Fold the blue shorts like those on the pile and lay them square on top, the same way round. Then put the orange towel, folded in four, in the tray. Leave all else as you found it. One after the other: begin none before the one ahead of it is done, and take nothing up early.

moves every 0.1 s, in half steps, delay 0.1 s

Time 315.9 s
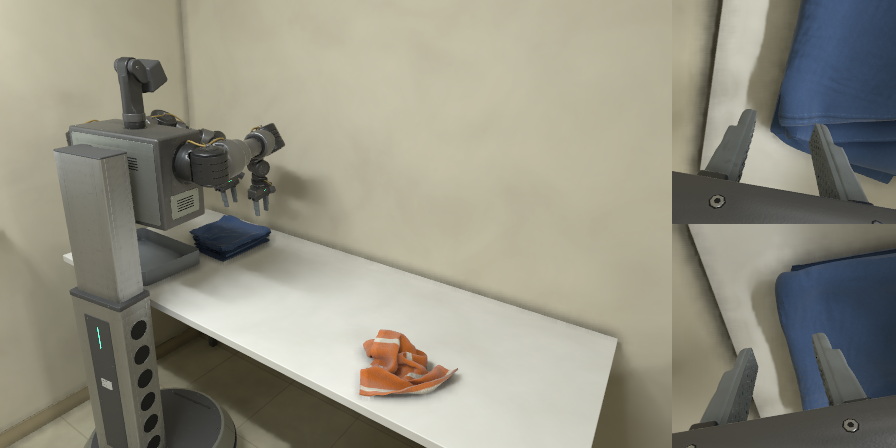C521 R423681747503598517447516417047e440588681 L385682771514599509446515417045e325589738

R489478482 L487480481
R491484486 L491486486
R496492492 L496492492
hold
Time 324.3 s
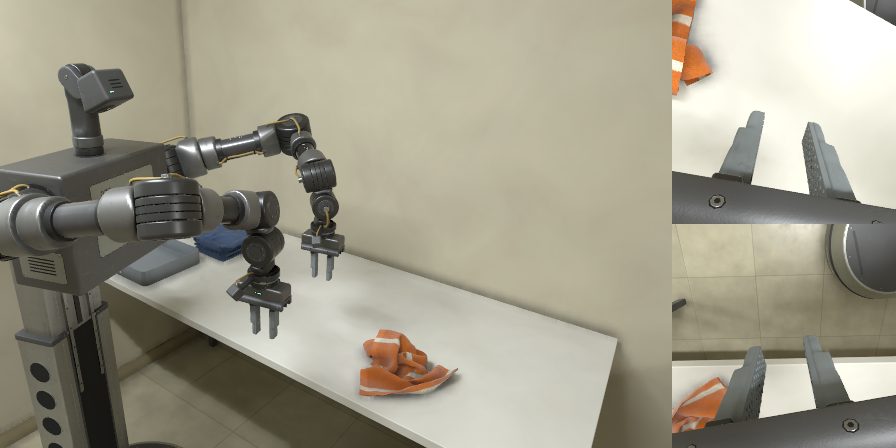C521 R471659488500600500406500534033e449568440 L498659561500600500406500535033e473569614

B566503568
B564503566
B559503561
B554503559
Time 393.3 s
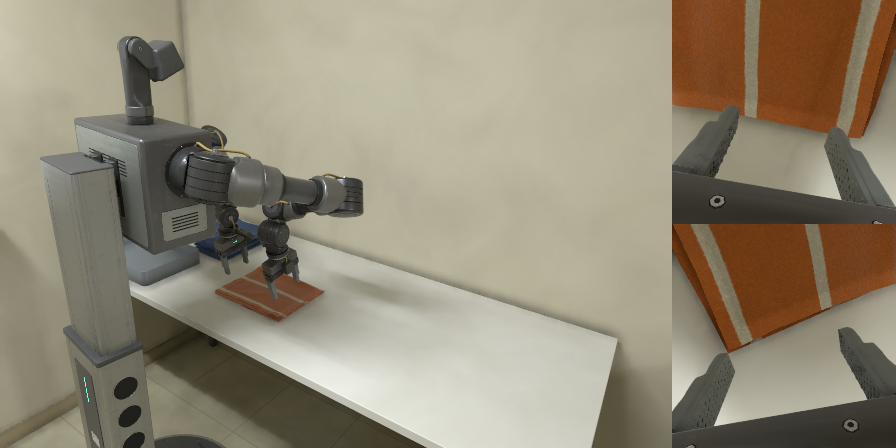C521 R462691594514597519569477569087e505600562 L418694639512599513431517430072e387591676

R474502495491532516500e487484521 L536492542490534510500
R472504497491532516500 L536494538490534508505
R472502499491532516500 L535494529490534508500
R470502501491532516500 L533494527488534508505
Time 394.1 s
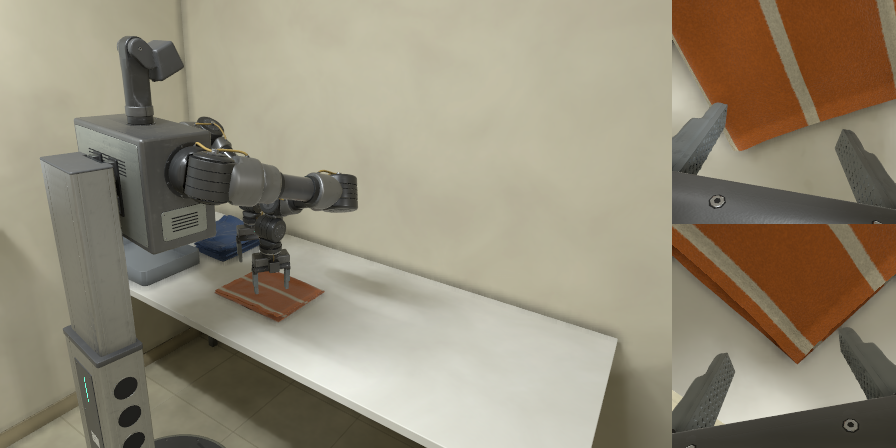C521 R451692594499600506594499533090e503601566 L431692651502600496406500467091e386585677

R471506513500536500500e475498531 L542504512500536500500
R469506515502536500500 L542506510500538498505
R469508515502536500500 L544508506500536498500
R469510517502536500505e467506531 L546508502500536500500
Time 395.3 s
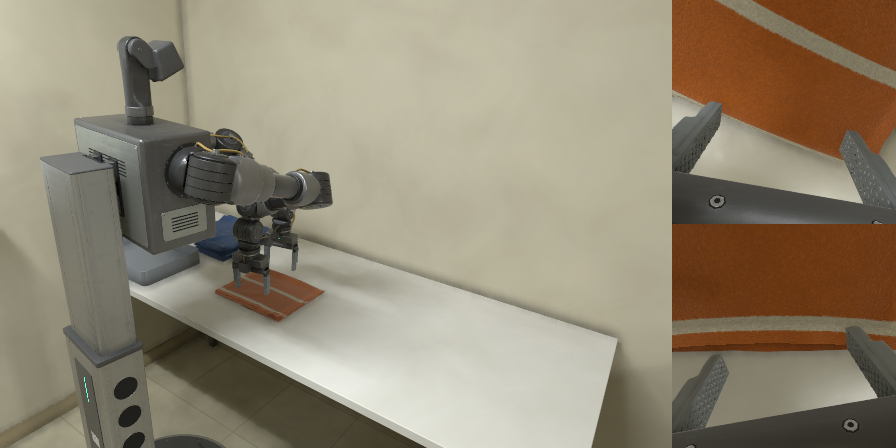C521 R434700606503600506590500457098e485604582 L454699649497600494410500543099e406592658

R489514522500524500500 L515516485500524500500e517516473
R491512516500516500500 L508512488500518500500e513514481
R496506508500508500500 L504506492e502510492
hold
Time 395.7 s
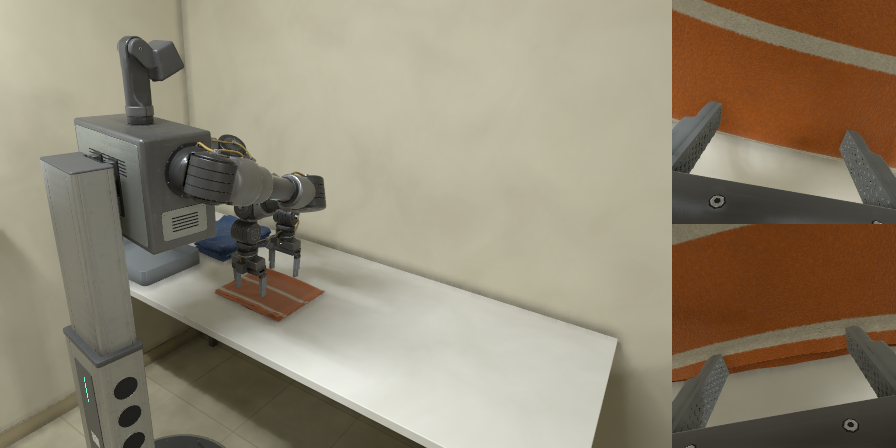C521 R432702610504600505582500443098e480608584 L457702645496600494418500557099e410596653

hold
hold
R502510502 L500510500
R504522504500500500497 L502522500502500498497
R506528504 L502528500
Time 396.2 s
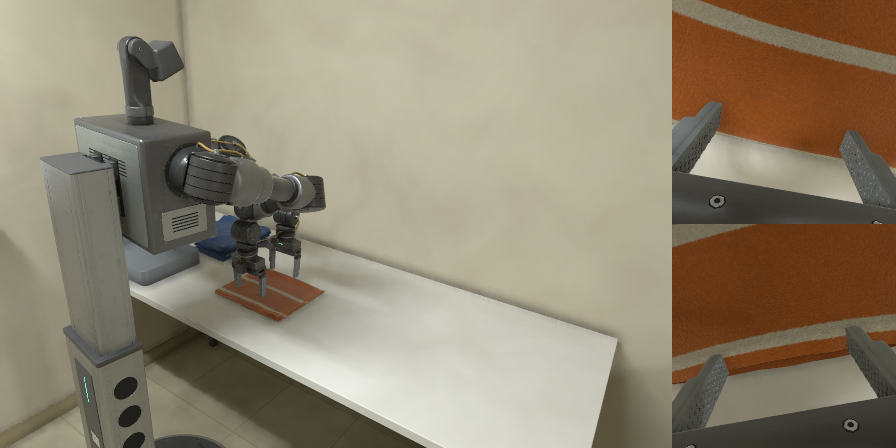C521 R433703610504600506582500443098e480608584 L457703645496600494417500556099e409597652

R506528506 L502528500
R506526506498500500500 L502528500e503530484
R506526504498500502500 L502526498502500500500e497532484
R504516502 L500516498
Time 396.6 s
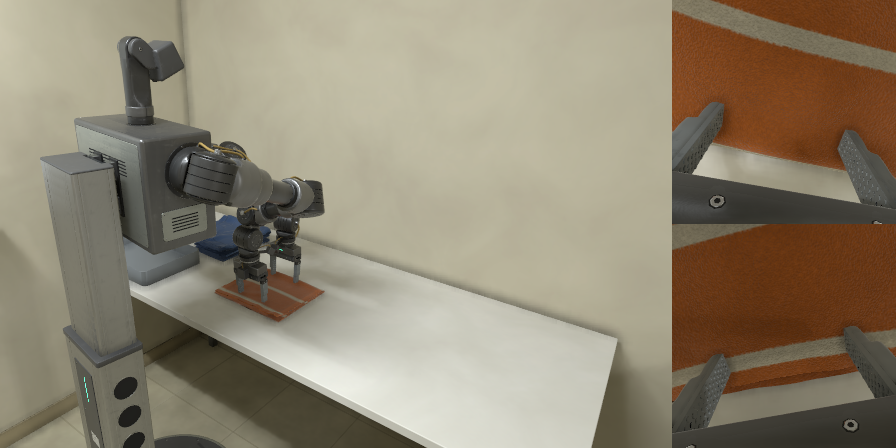C521 R434709611503600504582500443095e479612583 L457710645497600495418500557096e410604649

hold
R500500500500500500497 L502498502500500498497
R498500500500500500496 L500498500500500498508
R498500500500500500509
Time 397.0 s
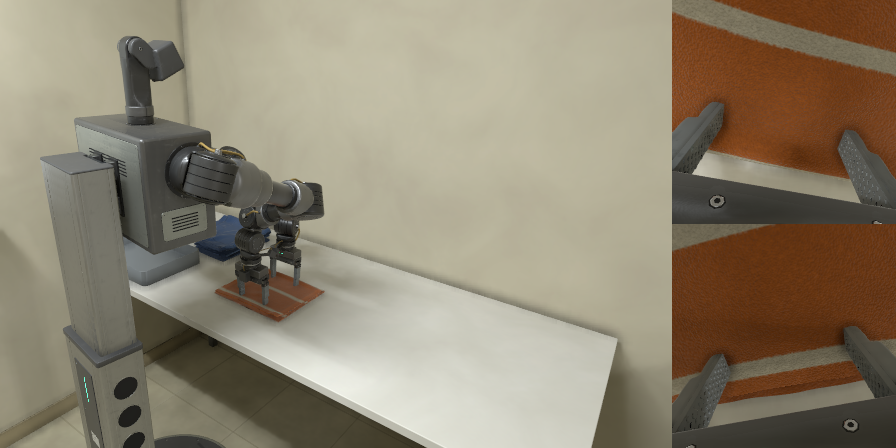C521 R434711612503600504582500443095e479613582 L458711645497600496417500557096e409605649

L500500500
hold
hold
hold
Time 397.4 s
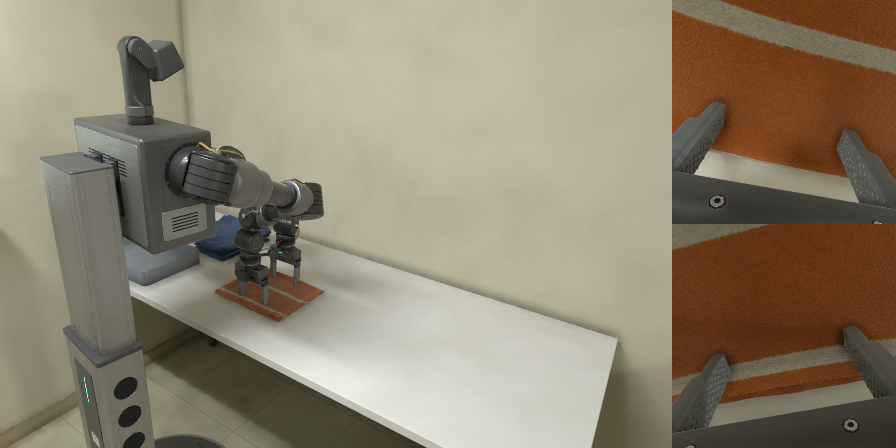C521 R434711612503600504582500443094e479613582 L458711645498600496417500556094e409605649

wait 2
R500502500 L500504498
R500504500 L500506498
R500506500 L500506500
L500506500
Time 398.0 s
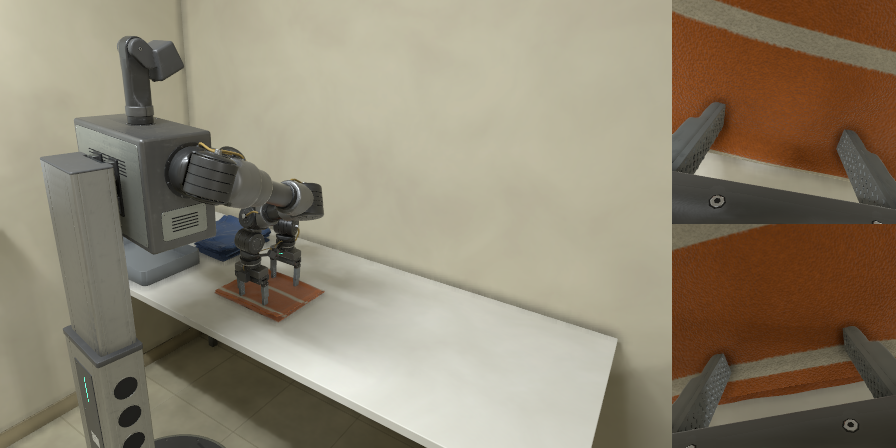C521 R434711612503600504582500443094e479613582 L458711645498600496417500556094e409605649

R500504500
R500504500500500500492 L498504500500500500492
hold
R500504500
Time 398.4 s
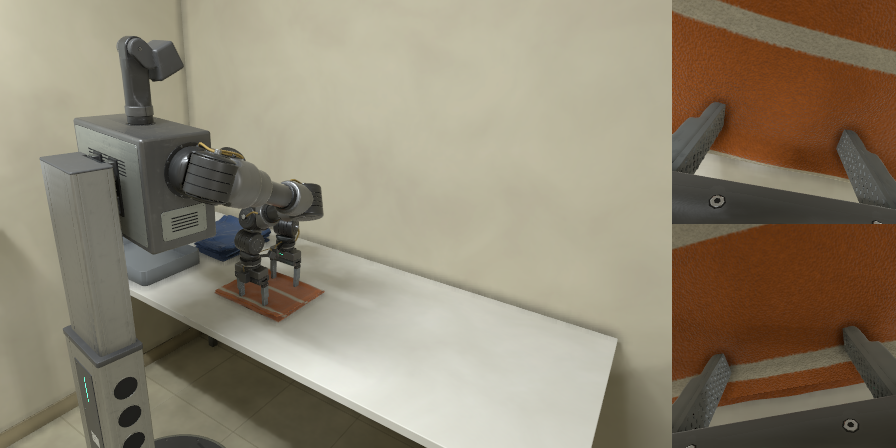C521 R434712612503600504582500443094e479613582 L458712645498600496417500556094e410606648

L500504500
R500504500
hold
R500506500500500500494 L500506500500500502495
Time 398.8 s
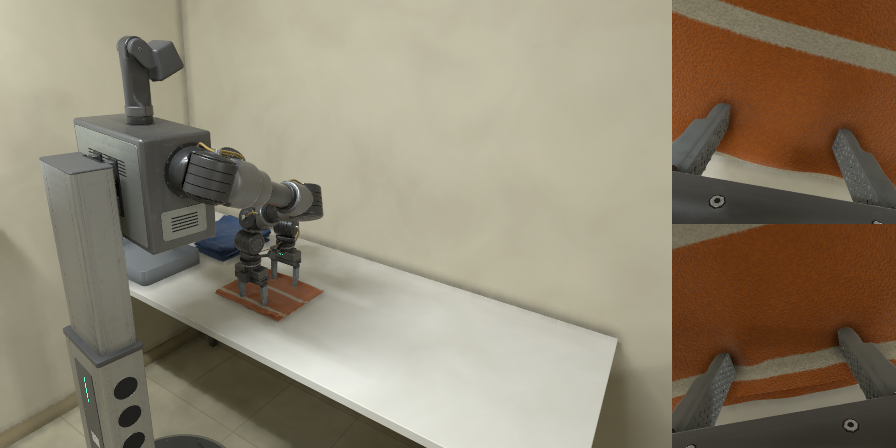C521 R434712612503600504582500443087e479613582 L458712645498600496417500556086e410606648

hold
L498504500
hold
R500504500500500500493 L498506500500500500493
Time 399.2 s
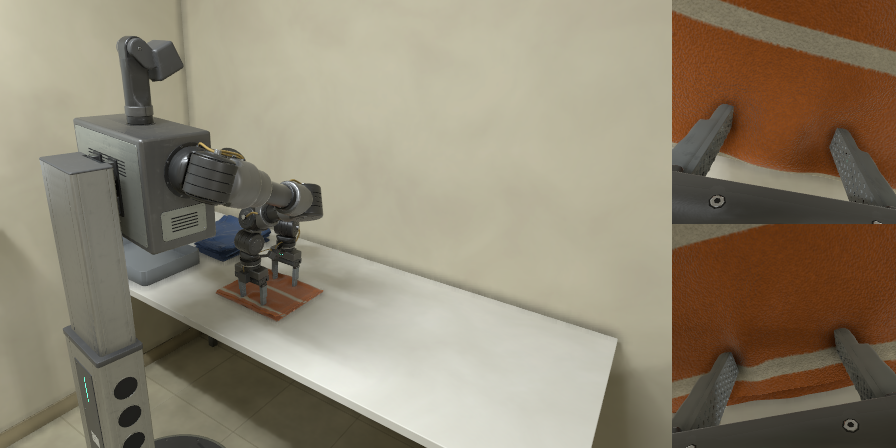C521 R434712612503600504582500443081e478613582 L458712645497600496417500556081e410606647

hold
hold
hold
R500506500500500500494 L498506500500500500494
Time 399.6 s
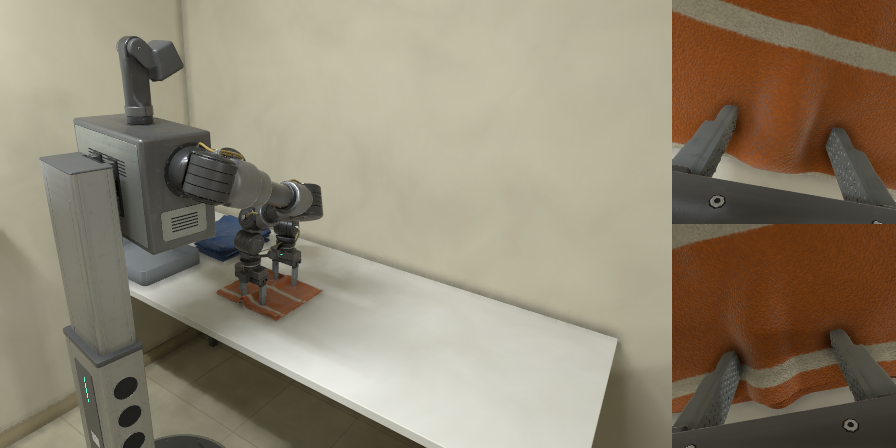C521 R434712612503600505582500443075e479613582 L458712645497600496417500556075e410606648

hold
hold
hold
R502504500500500500493 L498506500498500500493
hold
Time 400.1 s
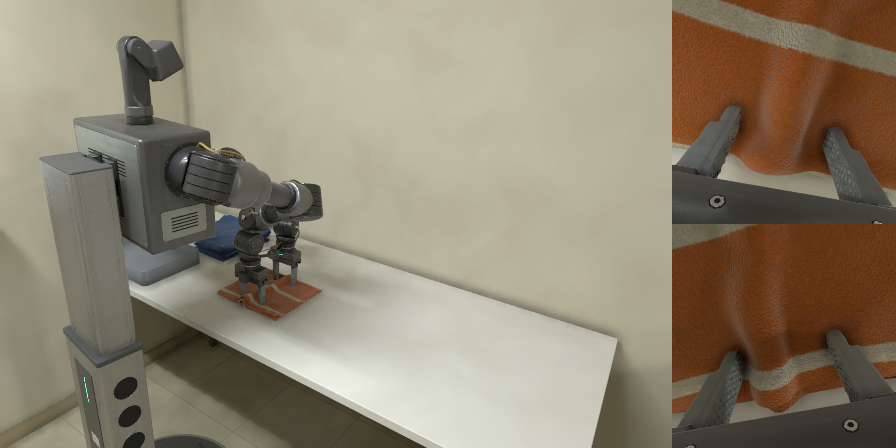C521 R434712612503600505582500443063e478613582 L458712645498600496417500556064e410606648

hold
R500506500
R500506500500500500494 L500506500500500502494
hold
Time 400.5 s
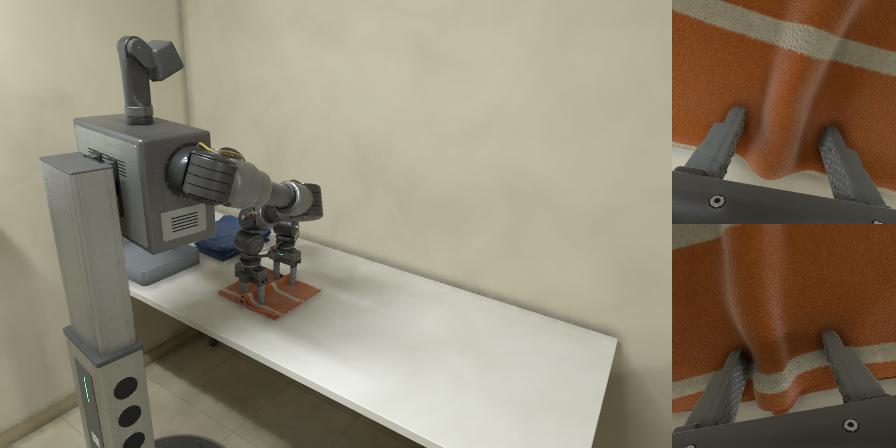C521 R434712612503600505582500443062e478613582 L458712645498600496417501556063e409606648

hold
hold
R502504500500500500493 L498504502500500500494
hold
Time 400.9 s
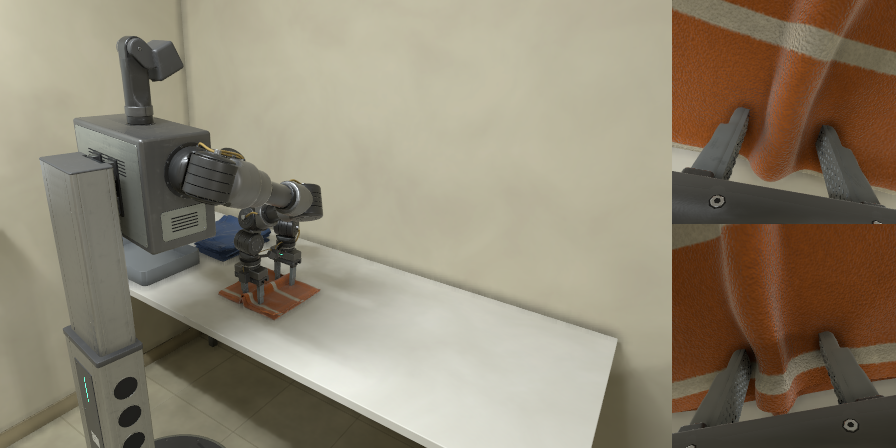C521 R434712612503600505582500443051e478613582 L458712645497600496417500556052e410606648

R502506500 L498506502
hold
R500506500498500500494 L500506502500500500493
hold
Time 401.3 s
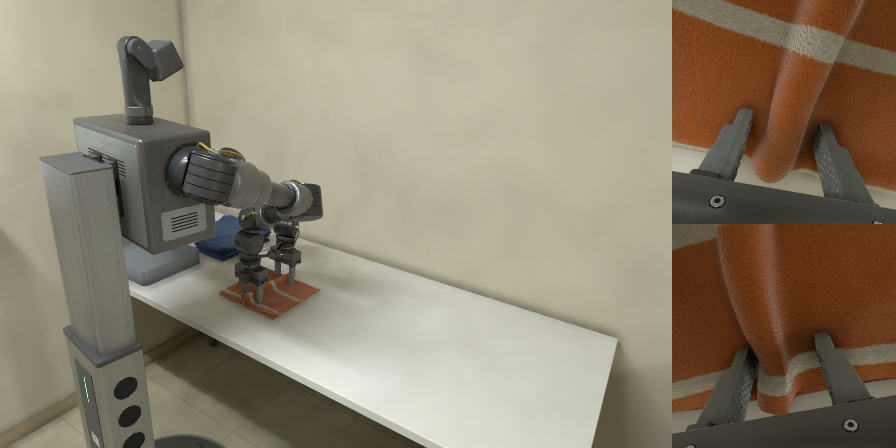C521 R434712612503600504582500443045e478613582 L458712645497600496417500556044e410606648

hold
hold
R500504500500500500494 L498506500500500500494
hold
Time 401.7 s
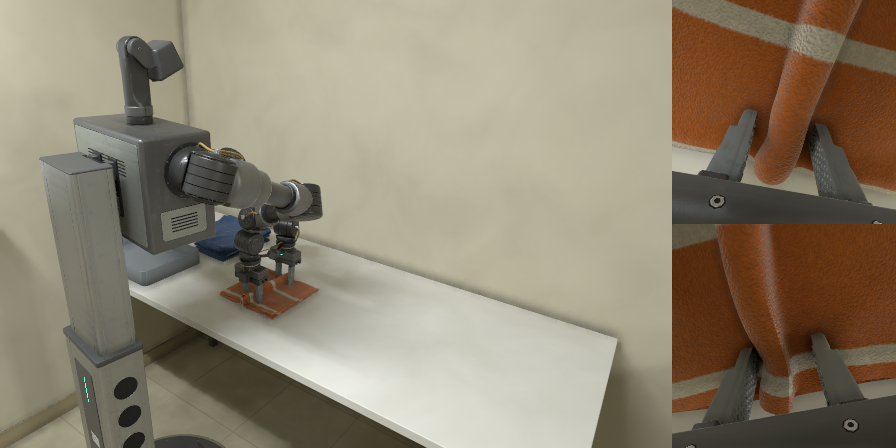C521 R434712612503600504582500443039e478613582 L458712645498600496417500556039e410606648

R502506500
hold
R502506498500500500493 L498506500500500502494
hold
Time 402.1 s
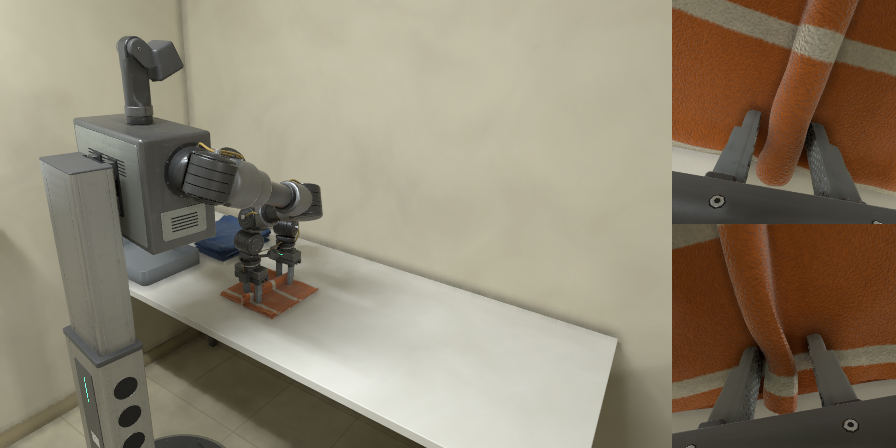C521 R434712612503600504582500443033e478613582 L458712645498600496417500556034e410606648

R500504500
hold
R500506500500500500494 L498506502500500500493
hold
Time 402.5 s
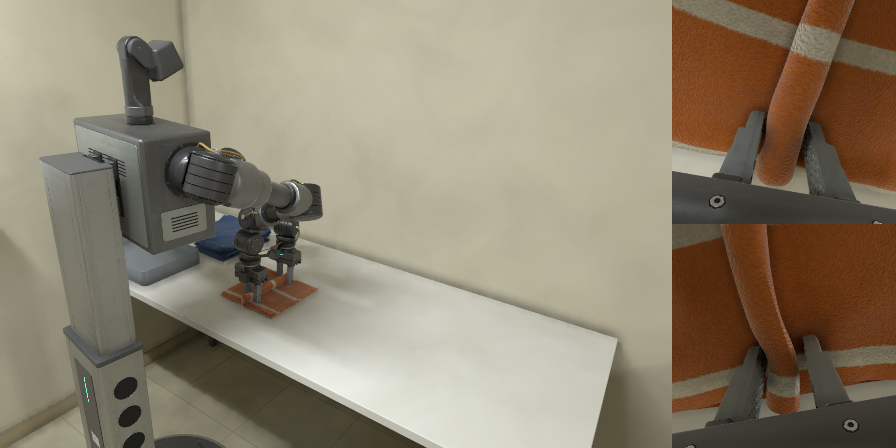C521 R434712612503600504582500443028e478613582 L458712645497600496417500556028e410606647

hold
hold
R502506498500500502492 L500506502500500500493
hold
hold
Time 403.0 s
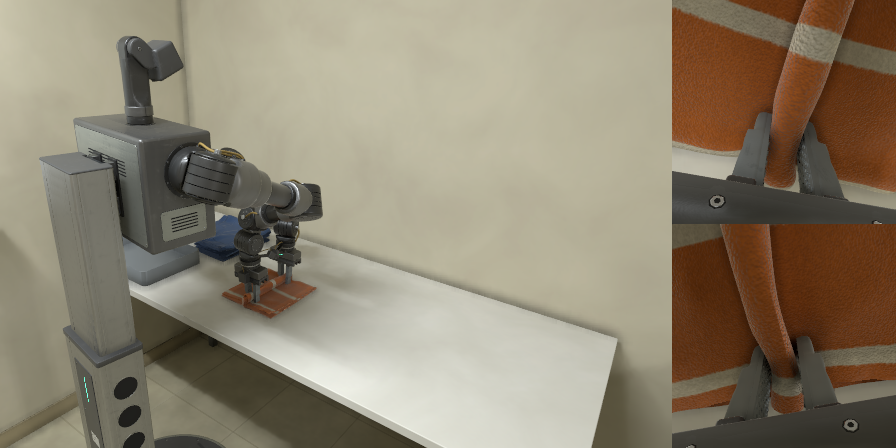C521 R434712612503600505582500443022e478614582 L458712645498600496417500556021e410606648

hold
R502506498498500498490 L498504500500500502490
R502506498498500498490 L498506500500500502490
R500506500500500500493 L500506502500500500491
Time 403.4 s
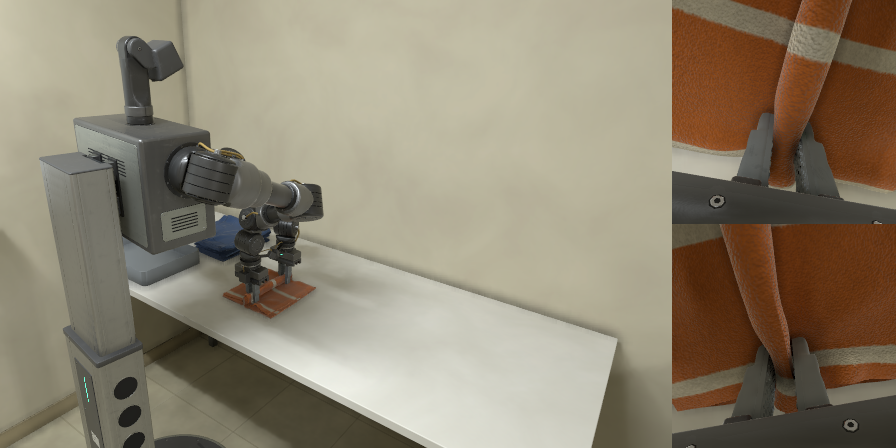C521 R434712612503600505582500443014e479614582 L458712645497600496417500556017e410606648

R500506500500500500493 L500506502500500500492
R500506500500500500493 L500506502500500500492
R500506500500500500494 L500506502500500500492
R500506500500500502494 L500506502500500500492
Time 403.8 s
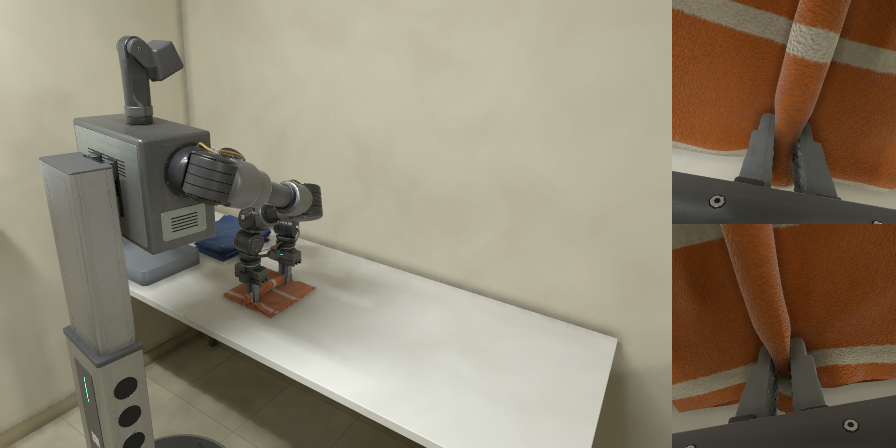C521 R434712612504600505582500443012e478613582 L458712645497600496418500557016e410606647

R500506500500500502495 L498506502500500500492
hold
hold
hold
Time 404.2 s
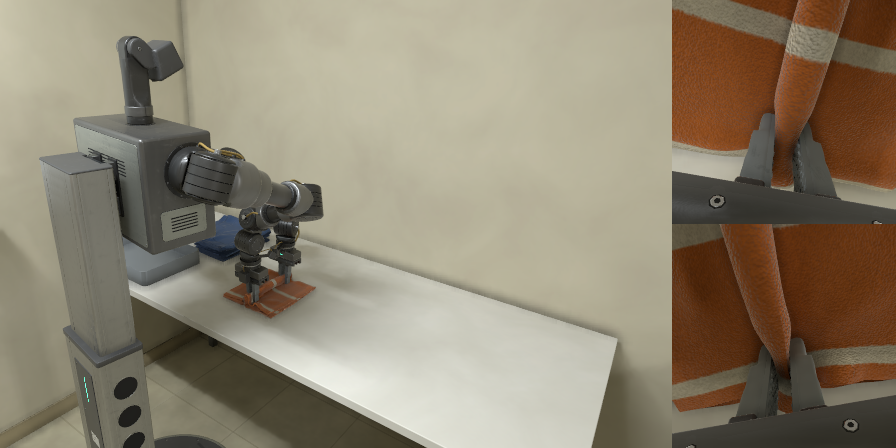C521 R434712612503600505582500443011e479614582 L458712645498600496418500557015e410606648

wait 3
R500498498 L500498502
R500490498498500500500 L500490502
R500478500 L500478502
R500468500 L500468502
R500460498 L500458500
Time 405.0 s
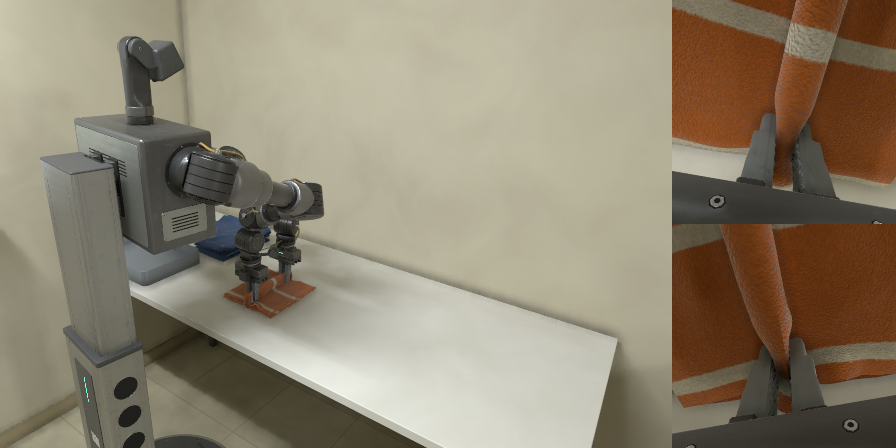C521 R434709612503600504582500443011e480611583 L458709645497600496418500557014e409602650

R498456498 L498456500
R500454500 L500454500
R500456500e503456514 L500456500500500502500
R500456500e501446518 L500456502
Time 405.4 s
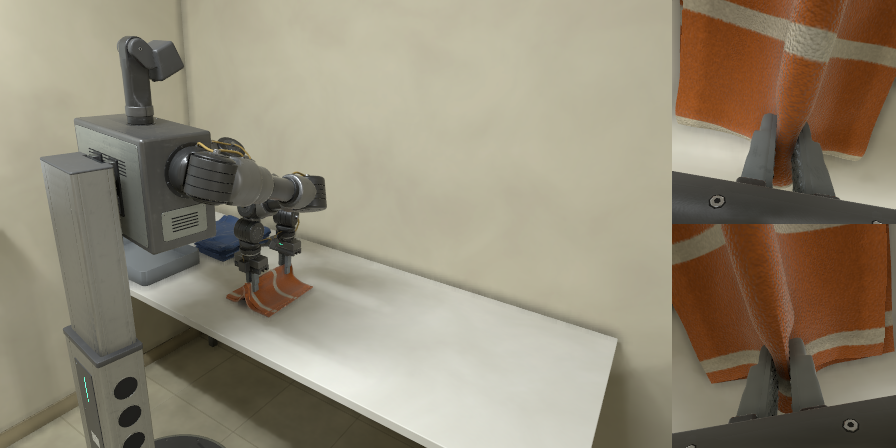C521 R434701612503600504582500443011e481607583 L457701645497600496418500557014e408597654

R498454500e501448516 L500454500
R498454500e504458510 L498454500
R498454500e500452512 L500454498
R500456498e500444512 L500456498
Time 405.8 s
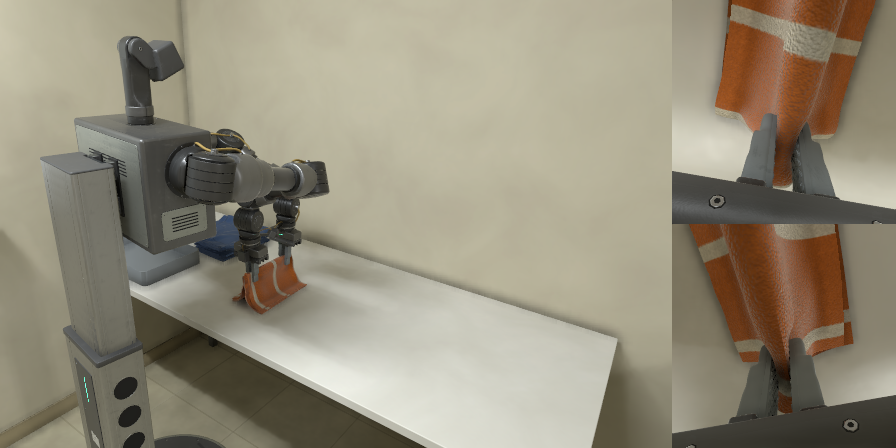C521 R434690612503600504582500443011e482594587 L457691645497600496418500557014e408589657

R500456496e498450510 L498456498
R498458496 L498458496
R496462496 L498462496
R498472496 L498472496
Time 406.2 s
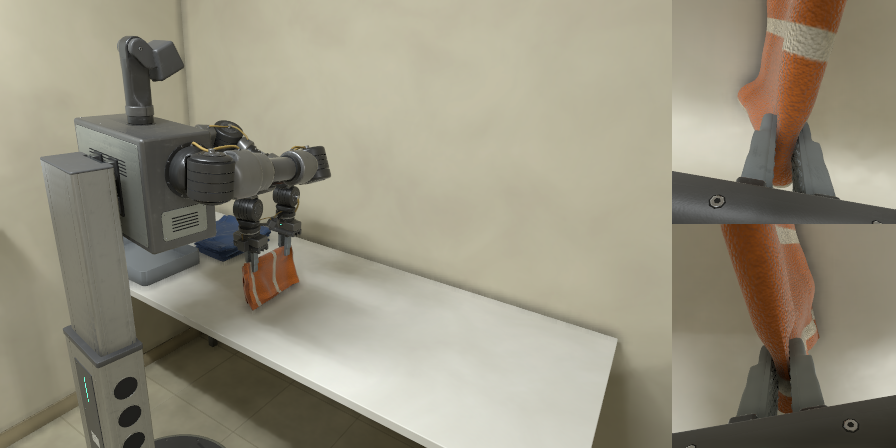C521 R434683611503600504582500443011e482586588 L457683645497600496418500557014e407584659

R498480498 L498480498
R498490498 L498490498
hold
hold
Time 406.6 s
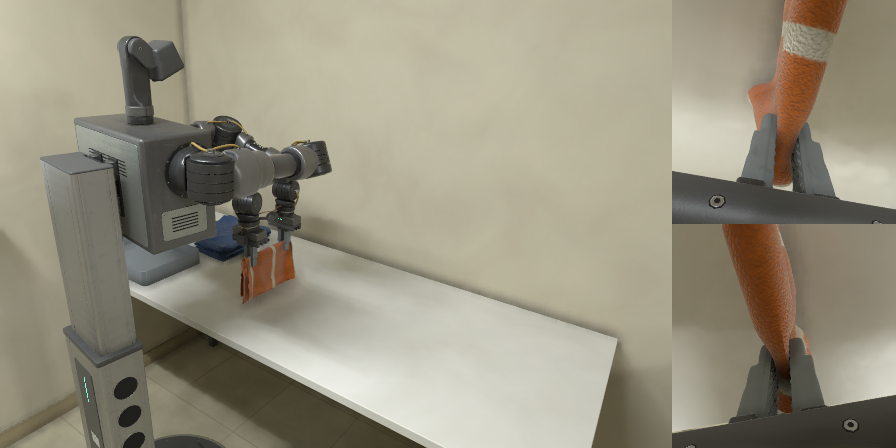C521 R434678611503600504582500443011e482583588 L457678644497600496418500557014e406581660

hold
hold
hold
hold
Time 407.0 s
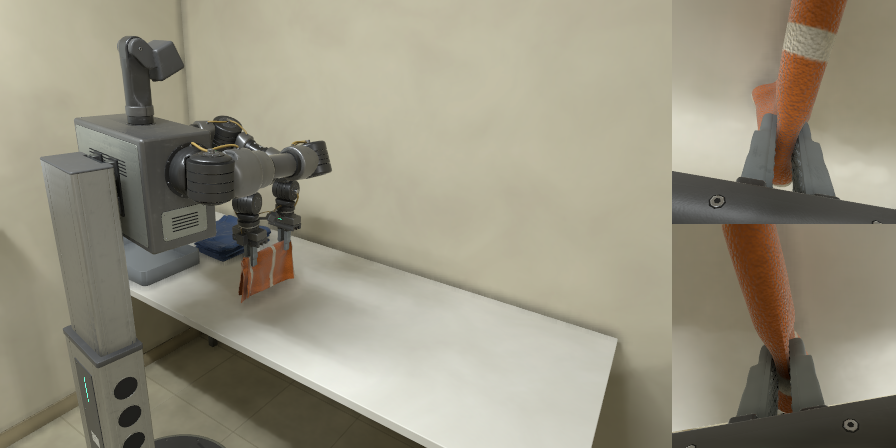C521 R434678611503600504582500443011e482583588 L457678644497600496418500557014e406581660

hold
hold
hold
hold
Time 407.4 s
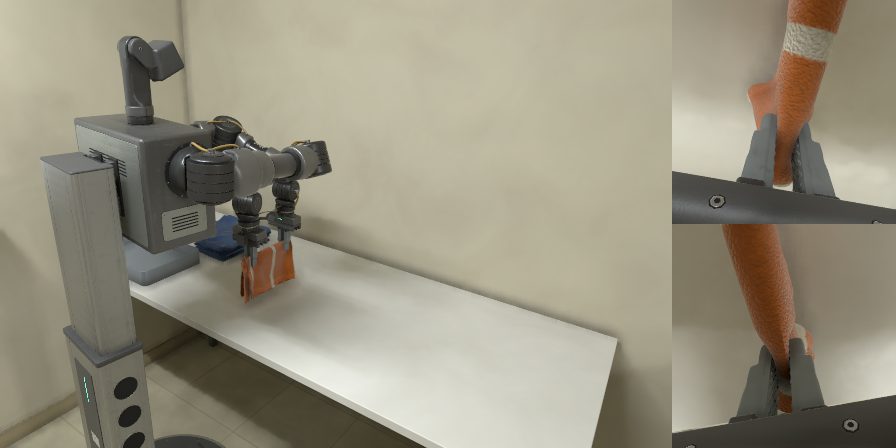C521 R434678611503600504582500443011e482583588 L457678644497600496418500557014e406581660

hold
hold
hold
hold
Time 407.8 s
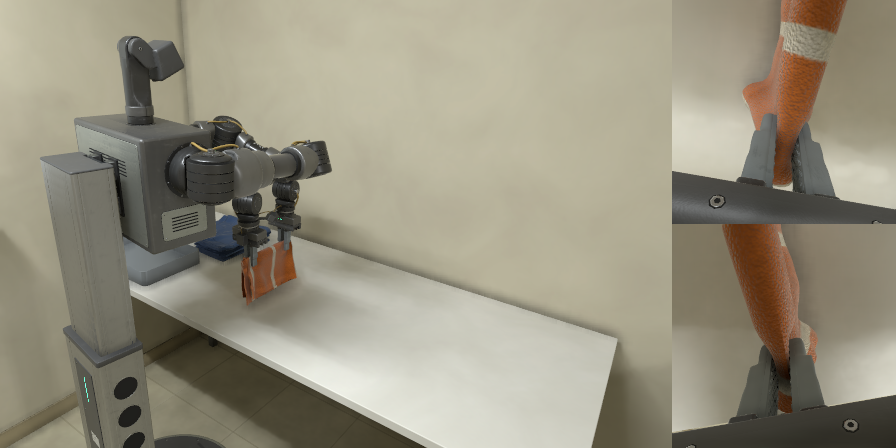C521 R434678611503600504582500443011e482583588 L457678644497600496418500557014e406581660

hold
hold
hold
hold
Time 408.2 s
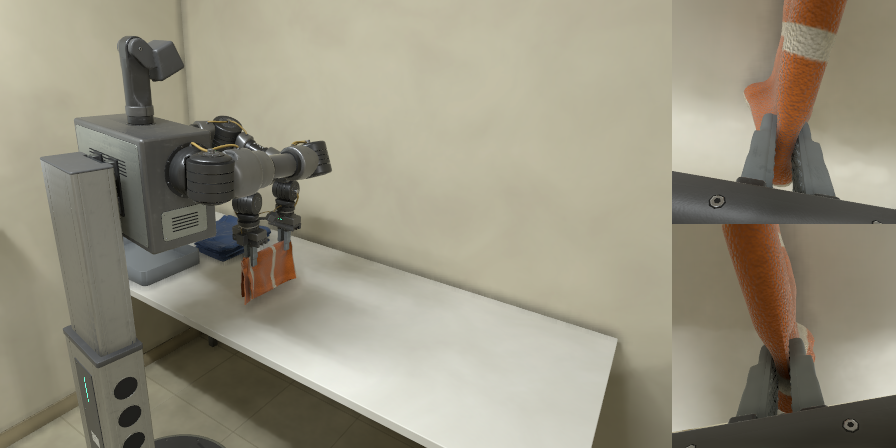C521 R434678611503600504582500443011e482583588 L457678644497600496418500557014e406581660

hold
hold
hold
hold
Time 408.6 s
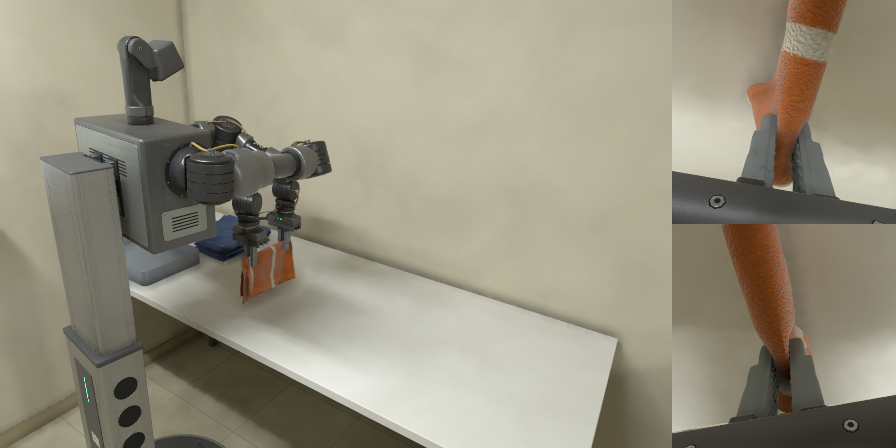C521 R434678611503600504582500443011e482583588 L457678644497600496418500557014e406581660

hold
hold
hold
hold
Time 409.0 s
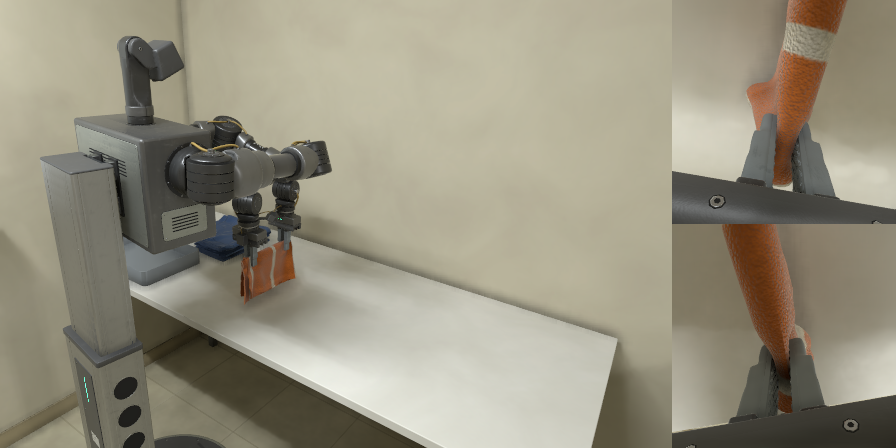C521 R434678611503600504582500443011e482583588 L457678644497600496418500557014e406581660

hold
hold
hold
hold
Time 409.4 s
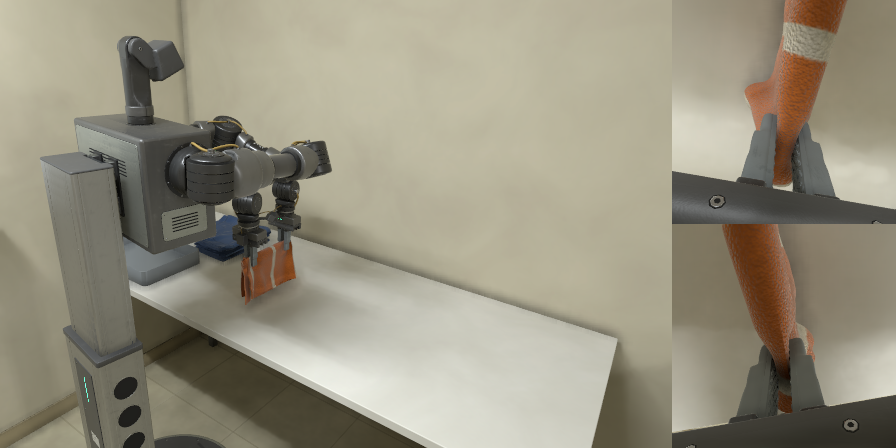C521 R434678611503600504582500443011e482583588 L457678644497600496418500557014e406581660

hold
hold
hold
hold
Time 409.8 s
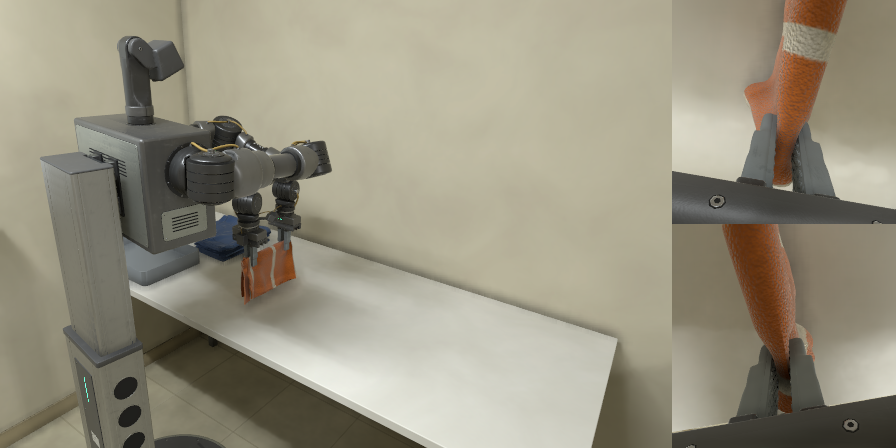C521 R434678611503600504582500443011e482583588 L457678644497600496418500557014e406581660

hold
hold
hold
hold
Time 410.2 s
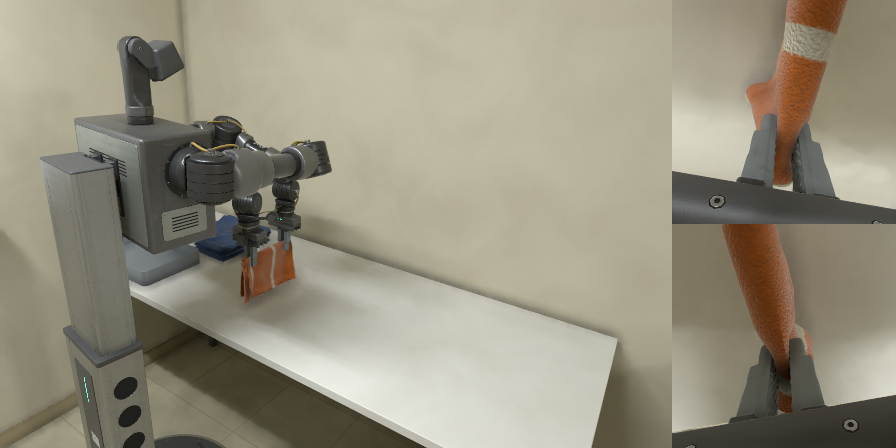C521 R434678611503600504582500443011e482583588 L457678644497600496418500557014e406581660

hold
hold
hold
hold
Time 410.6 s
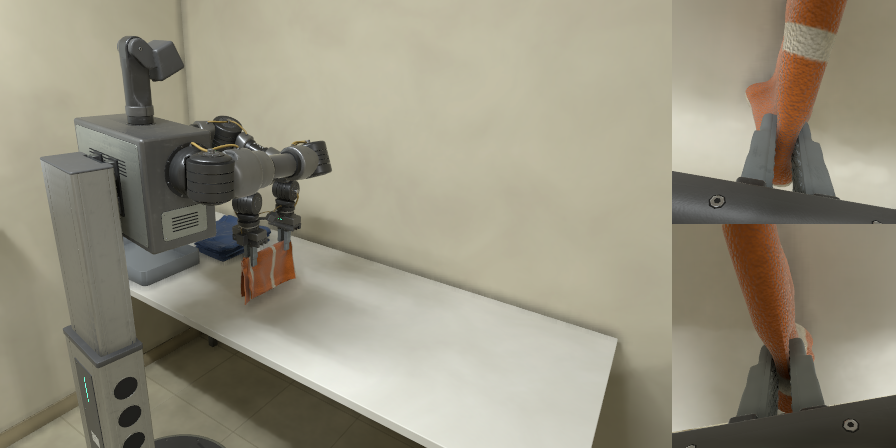C521 R434678611503600504582500443011e482583588 L457678644497600496418500557014e406581660

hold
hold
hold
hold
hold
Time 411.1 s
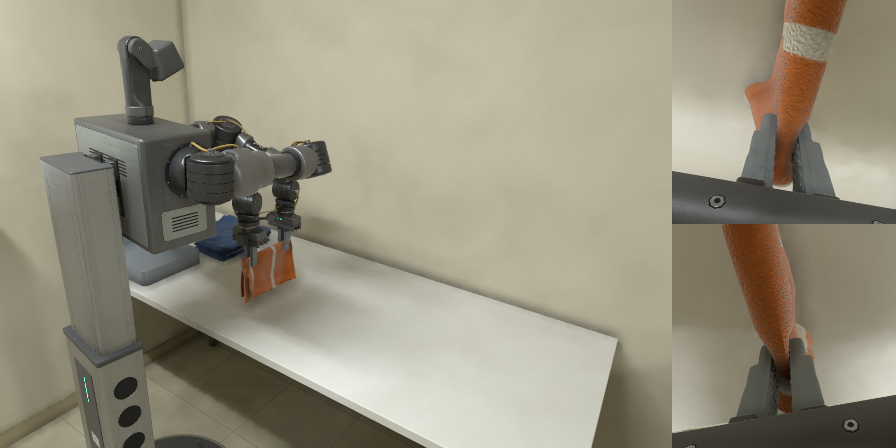C521 R434678611503600504582500443011e482583588 L457678644497600496418500557014e406581660

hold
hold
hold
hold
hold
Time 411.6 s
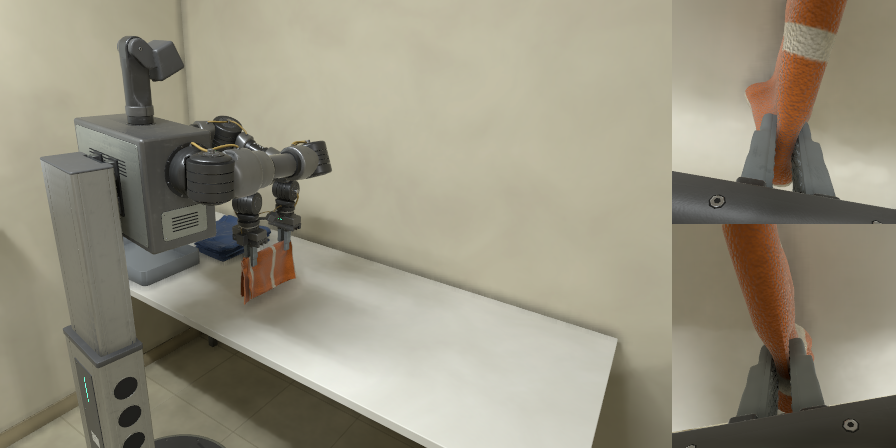C521 R434678611503600504582500443011e482583588 L457678644497600496418500557014e406581660

R494496500500496500500 L490496502500498500500
R486492499500494502500 L480492505500494500500
R476488499500492502500 L466488507502490502500
R470486499502488502500 L458486508502488502500
R464484499502486502500 L450484508502486504500
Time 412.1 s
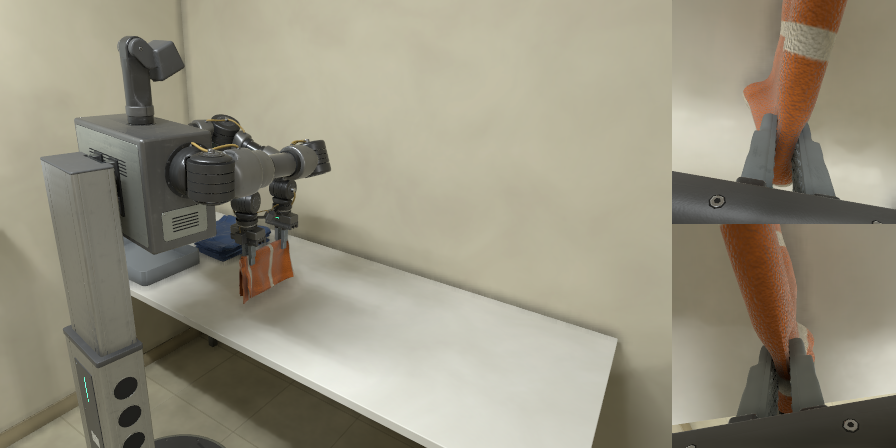C521 R431677611502600504584501446011e481583589 L453677645496600496416499554014e403580663

R462484498502484504500 L444482510502486504500
R460484498502484504500 L442482510502484504500
R460484498502484504500 L440484508502484504500
R460486498502484504500 L440486508502484504500e463484531
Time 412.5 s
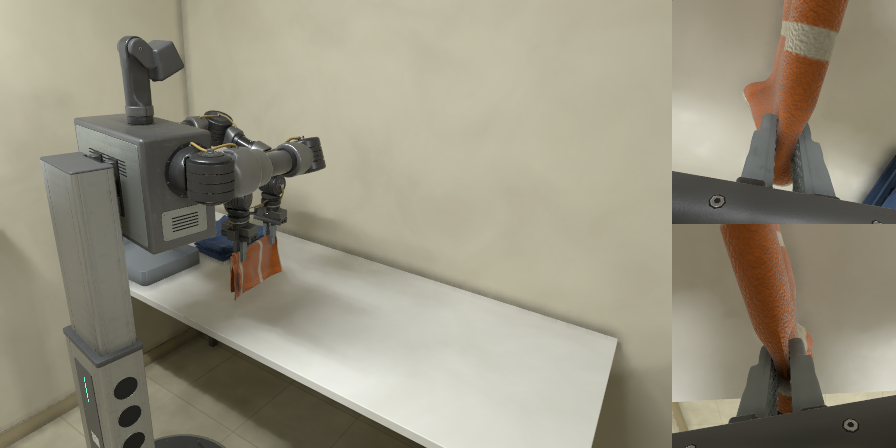C521 R424674611499600506589503455011e478581592 L442674647495600497411496545014e396578670

R460486498502482506500 L440486510502484504500e463476527
R462488498502482506500 L442488508500484506500e467470525
R462488500500484504500 L440490506500484506500e465478523
R462488500500484504500 L440488508502484504500e461480524
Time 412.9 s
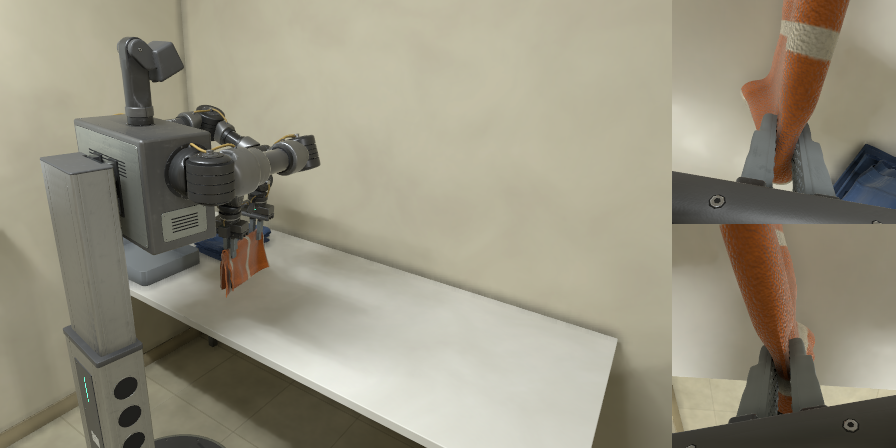C521 R416671611495600507594507466011e474580594 L430671649492600497406494534014e388574676

R462490502502484504500 L440490508502484504500
R460490502502484504500 L440490508500484504500
R460492500502484504500 L440492508500484506500
R462492500500482504500 L440490508500484506500
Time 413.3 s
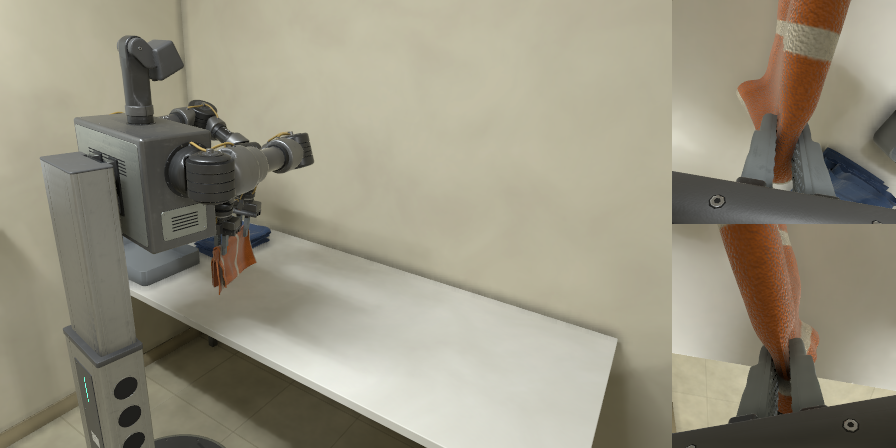C521 R408669611492599507597509477011e469579596 L417669651490599497403491523014e380571681

R464492503500482506500 L442492506502484504500
R466494503500484504500 L444494504502484504500
R468494501502488504500 L448494504500486504500
R476496501502490504500 L460496502500490504500
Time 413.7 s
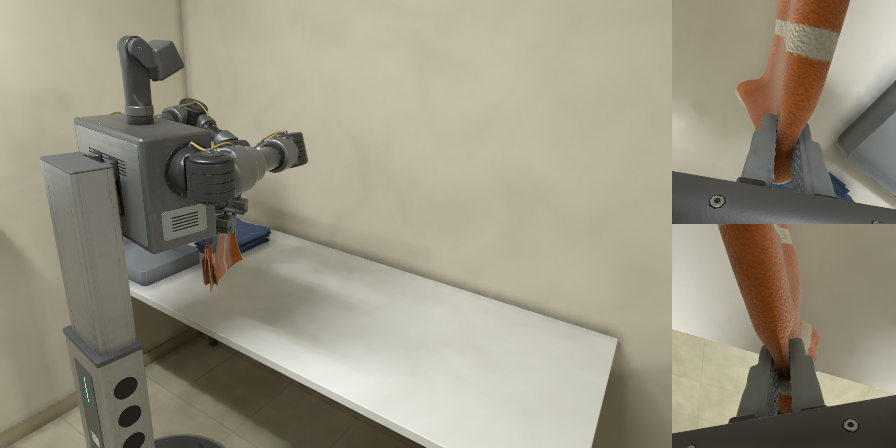C521 R399667612488599506599512490011e463579598 L404667652487599496401487510013e369570686

R484498501500492502500 L472498503500494502500
R492498500 L486498501500496502500
hold
hold
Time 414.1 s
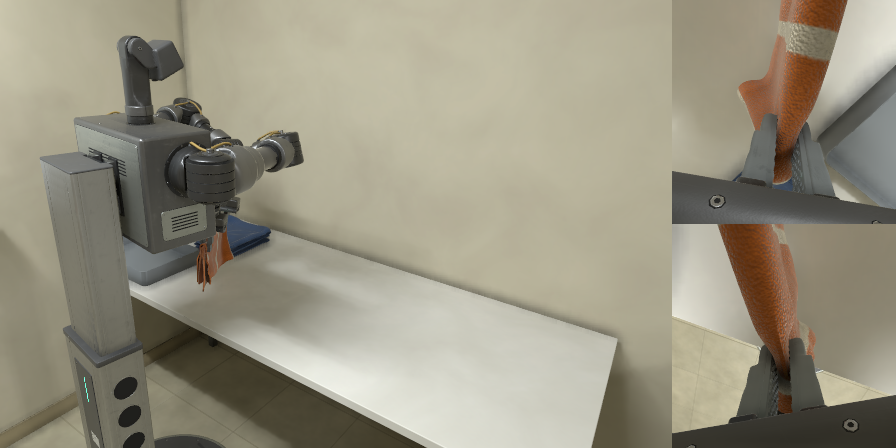C521 R396667612487599505599513494011e462579599 L399667653486599496401486506013e366570688

L502500498
R500500500
B500500502
B500500508
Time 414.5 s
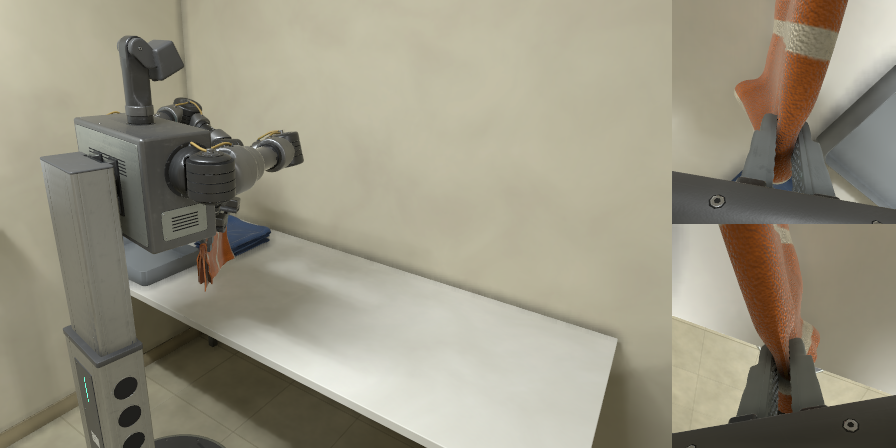C521 R396667612487599505599514494011e462579599 L399667653486599496401486506013e366570687

B500500517
B500500527
L496500502 B500500536
R496500500 B500500545
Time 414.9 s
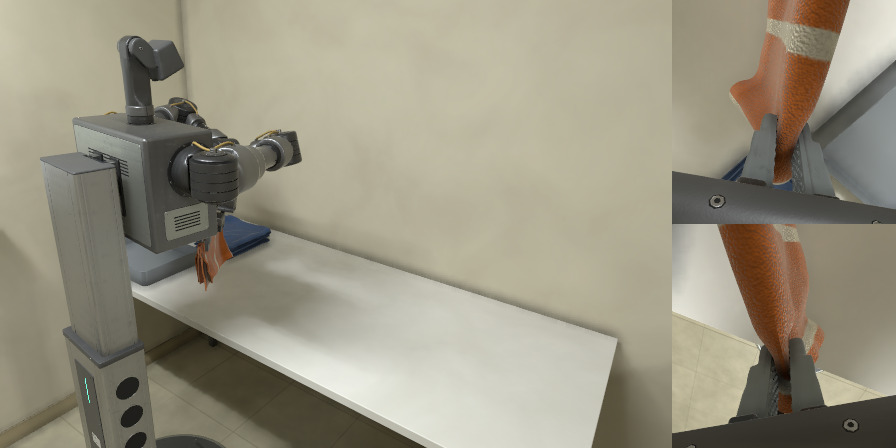C521 R393667613486599505599514499011e458579605 L393667654486599495401486501013e356570687

L496500500 B500500554
B500500561
B500500568
R498500500500498500500 B500500572
